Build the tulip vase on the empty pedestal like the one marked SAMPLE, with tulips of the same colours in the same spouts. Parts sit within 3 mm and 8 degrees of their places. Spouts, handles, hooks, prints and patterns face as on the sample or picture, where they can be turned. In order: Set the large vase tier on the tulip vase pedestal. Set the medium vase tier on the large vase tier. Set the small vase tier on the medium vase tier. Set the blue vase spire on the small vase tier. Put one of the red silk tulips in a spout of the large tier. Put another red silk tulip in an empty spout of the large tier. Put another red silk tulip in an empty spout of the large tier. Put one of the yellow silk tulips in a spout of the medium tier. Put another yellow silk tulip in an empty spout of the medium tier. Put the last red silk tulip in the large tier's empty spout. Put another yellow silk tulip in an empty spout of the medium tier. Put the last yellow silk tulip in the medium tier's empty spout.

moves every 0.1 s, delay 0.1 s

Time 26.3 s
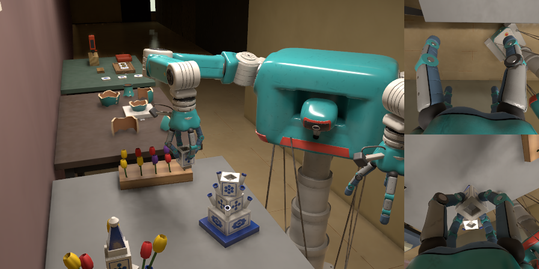C524 R494613477502600500588498548035t500476623i525500623m500524623r476500623e466568544 L594609414500600500411500545126t500573623i573500623m500427623r427500623e662565436

R551490484500494500500e517493467
R549495484499494500500
R544500486500494500500
R530504490
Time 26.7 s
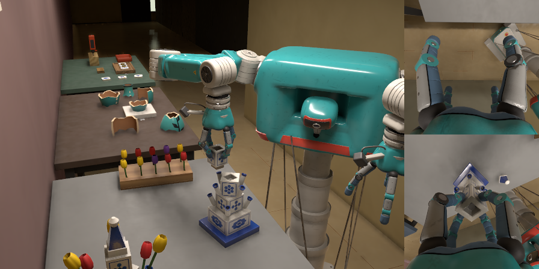C524 R515611470502600500583499556035t500476623i525500623m500524623r476500623e474567530 L594609414500600500411500545126t500573623i573500623m500427623r427500623e662565436

R516507496500498499500
R506505499
hold
R501498501
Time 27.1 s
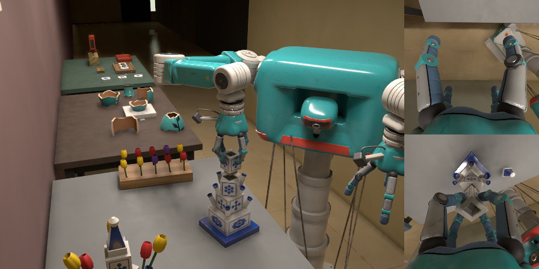C524 R519613469502600501582498558035t500476623i525500623m500524623r476500623e475568527 L594609414500600500411500545126t500573623i573500623m500427623r427500623e662565436

hold
hold
R500500502
R500502502499500501500
R500504502
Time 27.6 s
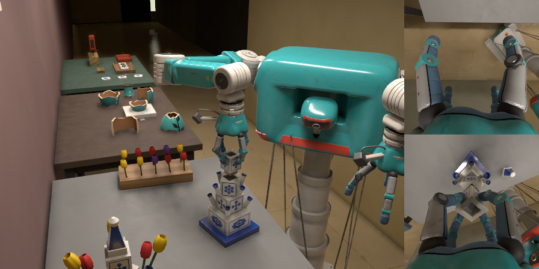C524 R519614469502600500582498558035t500476623i525500623m500524623r476500623e475569527 L594609414500600500411500545126t500573623i573500623m500427623r427500623e662565436

R501505501
R501507501
R501507501
R500507501
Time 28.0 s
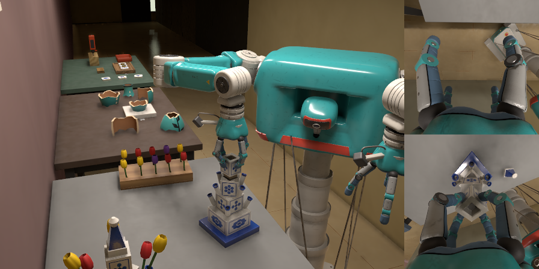C524 R519617469502600500582499558035t500476623i525500623m500524623r476500623e475570527 L594609413500600500411500545126t500573623i573500623m500427623r427500623e662565436

R500506501
R500503501
hold
hold
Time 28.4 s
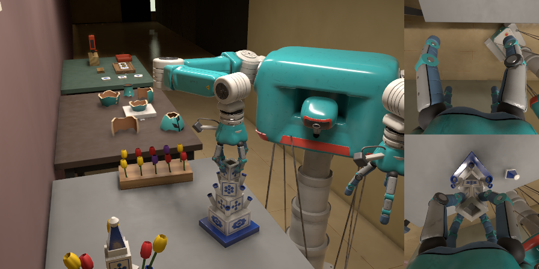C524 R519620469502600500582499558035t500476623i525500623m500524623r476500623e475571528 L594609414500600500411500545126t500573623i573500623m500427623r427500623e662565436

Rt500508497i490500496m500489496r510500496
Rt500501500i499500500m500499500r501500500
R501498501t500498500i501500500m500501500r499500500
R501497501t500497500i503500500m500502500r498500500
R500491501t500497500i503500500m500503500r497500500
R500485502t500494500i506500500m500507500r493500500
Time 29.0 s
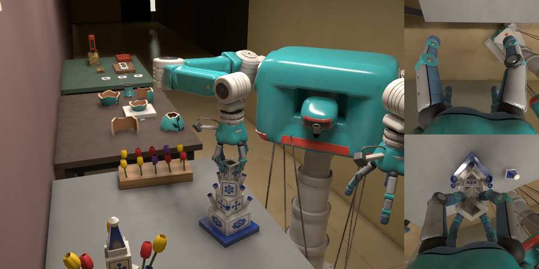C524 R519619469502600500582499558040t500473623i527500623m500526624r474500623e475571528 L594609414500600500411500545126t500573623i573500623m500427623r427500623e662565436

R501481509500502500500t500496500i504500500r494500500
R501480518500506500500i503500500
R502482530500512500500e490487518
R503489540500516501500m500500499e487488524
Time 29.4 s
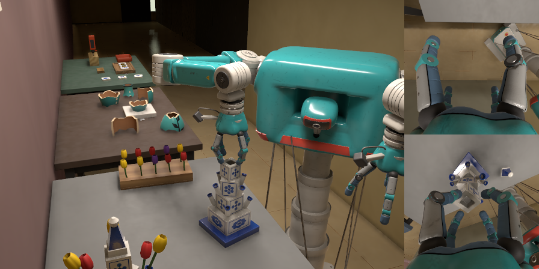C524 R519612474502600499585499553051t500468623i531500623m500532624r468500624e472566532 L594609413500600500411500545126t500573623i573500623m500427623r427500623e662565436

R503502542500518501500e486494526
R502515539500519500500
R502527534501519500500
R502534530501519500500
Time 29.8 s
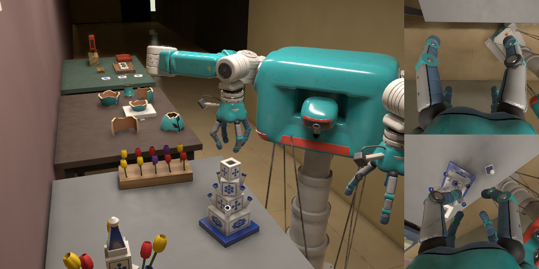C524 R520615491501600499596500528050t500468623i532500623m500532623r467500624e466566542 L594609414500600500411500545126t500573623i573500623m500427623r427500623e662565436

R502539529500519500500
R502541527500518501500
R502541523500516501500
R502540518500513500500
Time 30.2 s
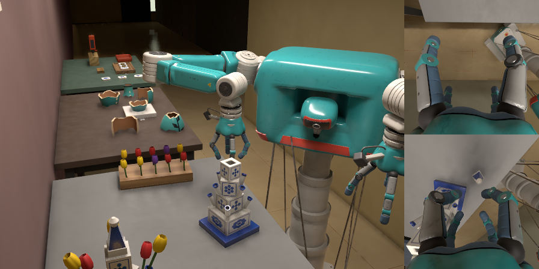C524 R521632503500600500600500501050t500468623i532500623m500532623r467500624e463575548 L594609414500600500411500545126t500573623i573500623m500427623r427500623e662565436

R501531512500508500500
R500520505
R500509501500501500500
hold
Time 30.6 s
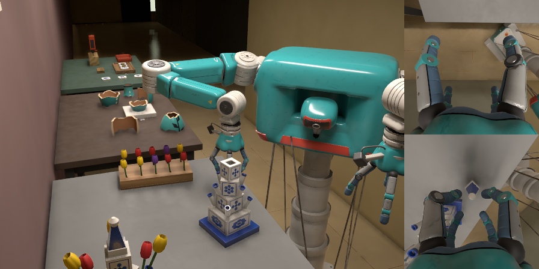C524 R521644507500600500600500491050t500468623i532500623m500532623r467500624e463581549 L594609414500600500411500545126t500573623i573500623m500427623r427500623e662565436

hold
hold
hold
R500498499 B498500500
R499499497 B496500500
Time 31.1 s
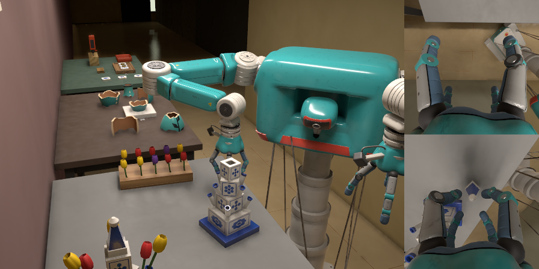C524 R521645507500600500600500491050t500468623i532500623m500532623r467500624e463581549 L594609414500600500411500545126t500573623i573500623m500427623r427500623e663565436

R498499497 B495500500
R497498495 B493500500
R496498493 B491500500
R496498492 B490500500
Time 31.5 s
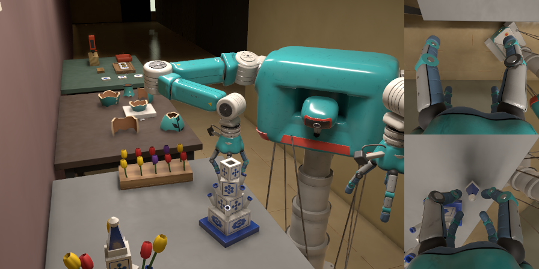C524 R521645506500600500600500491050t500468623i532500623m500532623r467500624e464581552 L595609416500600500411500545126t500573623i573500623m500427623r427500623e664565439

R496499491 B489500500
R495499489 B487500500
R494499488 B486500500
R494498489 B485500500
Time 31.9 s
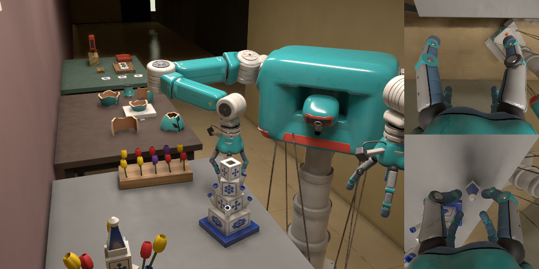C524 R521645506500600500600500491050t500468623i532500623m500532623r467500624e467581555 L597609420500600500411500545126t500573623i573500623m500427623r427500623e666565443

R494498488 B484500500
R493499487 B484500500
R493499486 B484500500
R494499486 B483500500
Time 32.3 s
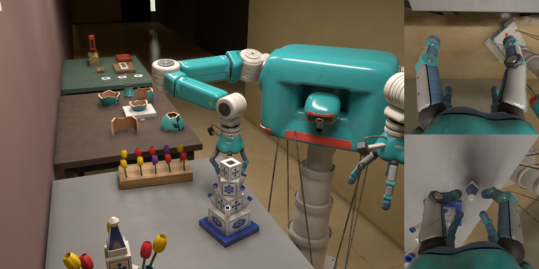C524 R521645507500600500600500491050t500468623i532500623m500532623r467500624e471581559 L600609427500600500411500545126t500573623i573500623m500427623r427500623e669565449

R494498487 B483500500
R494498488 B484500500
R493498488 B485500500
R493499488 B485500500
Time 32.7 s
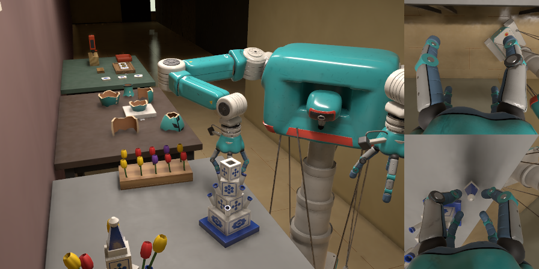C524 R521645507500600500600500491050t500468623i532500623m500532623r467500624e475581563 L603609433500600500411500545126t500573623i573500623m500427623r427500623e672565456

R494499489 B486500500
R496499491 B487500500
R496499491 B489500500
R496499492 B491500500
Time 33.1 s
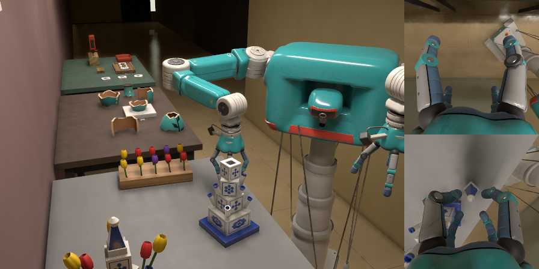C524 R521645508500600500600500491050t500468623i532500623m500532623r467500624e479582566 L606609438500600500411500545126t500573623i573500623m500427623r427500623e675565460

R497498493e502498496 B492500500
R498498495e502496496 B493500500
R499498498 B495500500
R499499499
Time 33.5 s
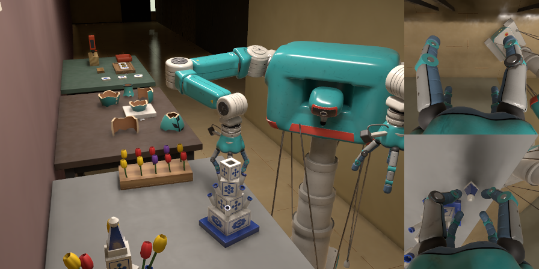C524 R521645508500600500600500491050t500468623i532500623m500532623r467500624e481581567 L607609441500600500411500545126t500573623i573500623m500427623r427500623e676565463

hold
hold
hold
hold
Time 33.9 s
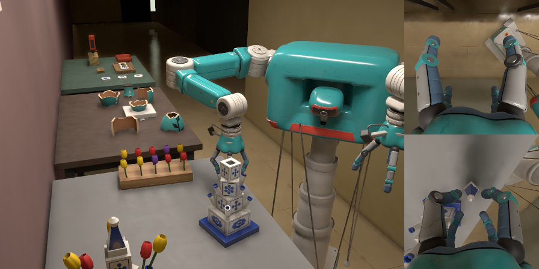C524 R521645507500600500600500491050t500468623i532500623m500532623r467500624e481581567 L607609441500600500411500545126t500573623i573500623m500427623r427500623e676565463

hold
hold
R500502499500499500500t500506500i495500500m500496500r506500500
R500507498
R500514498501499500500t500506500i495500500m500496500r506500500
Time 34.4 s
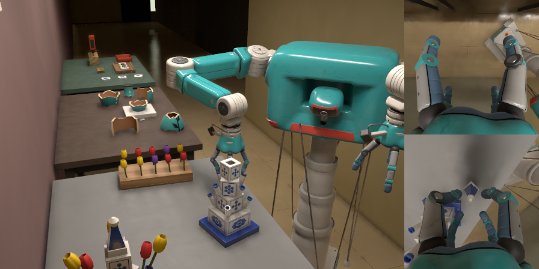C524 R521646507500600500600500492046t500471624i530500623m500530623r470500624e481582567 L607609441500600500411500545126t500573623i573500623m500427623r427500623e676565463

R500519500t500506500i495500500m500496500r506500500
R500522501t500506500i495500500m500496500r506500500
R500523501t500506500i495500500m500496500r506500500
R501520500499500500500t500506500i495500500m500496500r506500500
